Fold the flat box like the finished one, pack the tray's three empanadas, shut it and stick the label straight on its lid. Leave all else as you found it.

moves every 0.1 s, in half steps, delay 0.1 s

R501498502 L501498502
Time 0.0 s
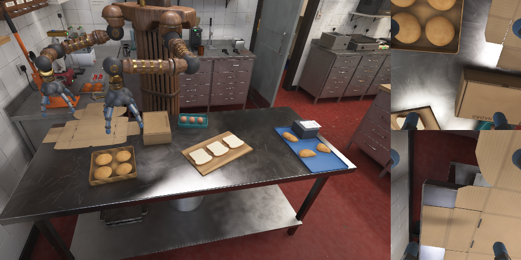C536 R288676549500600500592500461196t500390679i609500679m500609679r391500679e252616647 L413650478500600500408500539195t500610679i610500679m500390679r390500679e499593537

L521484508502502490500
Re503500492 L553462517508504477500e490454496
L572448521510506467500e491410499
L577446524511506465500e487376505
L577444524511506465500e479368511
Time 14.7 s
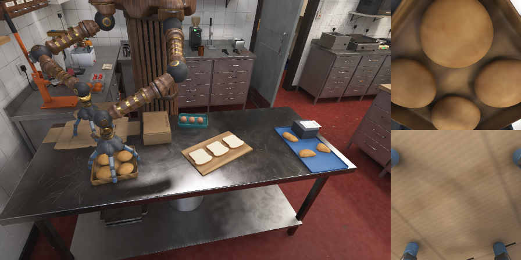C536 R347701523500600500411500455196t500390679i610499679m500610679r390500679e268602585 L404701449501600500470501595195t500617674i618501673m501379672r379501672e485591503

L581500500e557494511
L580500499e553498512
Ri499500500m500499500 L580500499e555500516
Rr501500500 L579500501e553498517
L579500501
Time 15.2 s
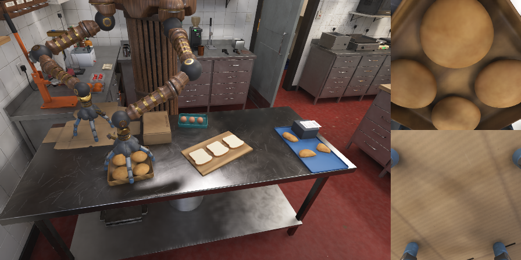C536 R347701523500600500411500455196t500390679i610500679m500610679r390500679e268603585 L425701449501600500470501595195t500617674i618501673m501379672r379501672e502589507

Ri500500501 L580500499
Rr501501501 L580500499
L576500500e544498521
L561500500e533496516
R499510503t500501501 L541500500e520500511
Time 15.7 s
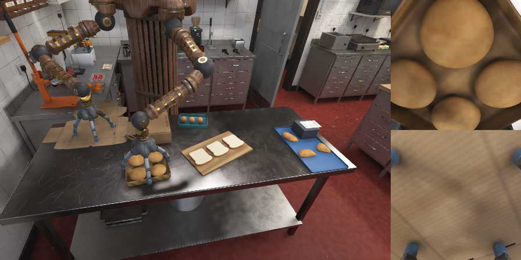C536 R347701523500600500411500455196t500390679i610500679m500610679r390500679e267603585 L447701448501600500470501595195t500617674i618501673m501379672r379501672e518588513

L520500502t500494502m498514505r515497506e506504504
Rm501499501
hold
Rt500501500r502500501 L498500501
Ri499500500m501498501 Lt500493503i486497506m498516507r517498507
R498510496500498500500 Lt500490504i481497507m498520508r522498508
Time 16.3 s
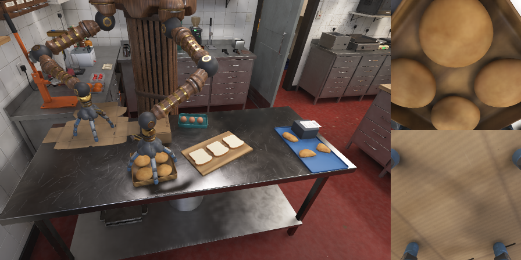C536 R347701523500600500411500455196t500390679i610500679m500610679r390500679e267603585 L452701448501600500470500595195t500617674i619501673m500380672r380501672e521587514

R495510489500494500500 Lt500492503i486498505m498515506r517498506
R496510484500492500500t500501500i500500499 Lt500498501i495500502m500505502r505499502
R495510483500492500500 Lt500501500i501500500m500500499r499500500
R496508484500492500500i501500499r504502501 L500498500t500502499i501500499m500499499r499500499
R495508483500492500500m503499500 L500492500t500500499i499500500m500501500r501500500
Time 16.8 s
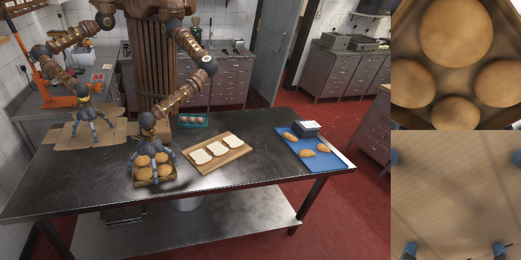C536 R347701520500600500413500451196t500389678i609500678m498610679r389498678e268602583 L452701448500600500470500595195t500618673i620501673m501378671r378501671e521588514

R493508479500490500500t500503501r504503501 L499472503t500500499i500500499m500499500r500500499
R492508475500486500500i501500500m504499500 L497448503t500504497i504500497m500496497r496500497
R490508472500484500500r504503502e513490479 L496436506500504500500t500512491i512500492m500489493r489499493e508464494
R492508471500482500500t500504502e512490477 L490434507500510500500t500517487i518499490m500485492r484499491e502460495
R490508472500476500500i500500501r504503502e513492479 L479436513500520500500e499464492
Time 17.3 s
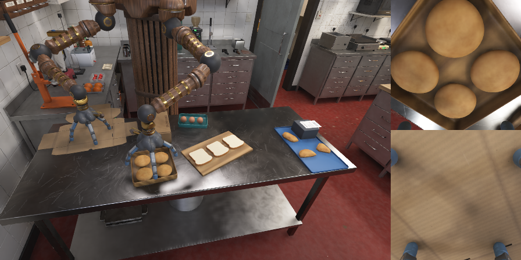C536 R345702513500600500418500442196t500389678i610500678m500610679r390499679e270600580 L452690449500600500472500596195t500626667i627501668m500372667r372500667e524582515

R488508472500474500500t500505502e512492482 L469440520502530499500e494466492
R489508474500472500500e512492482 L466442523502534499500m500498499e492468491
R490508476500472500500m502498501r504503501e512494482 L465442524500534500500e489470494
R490508476500472500500e513494484 L466442523500534500500t500501500e490470491
R491510478500472500500m501499501e513496484 L468448522502532499500e487472490
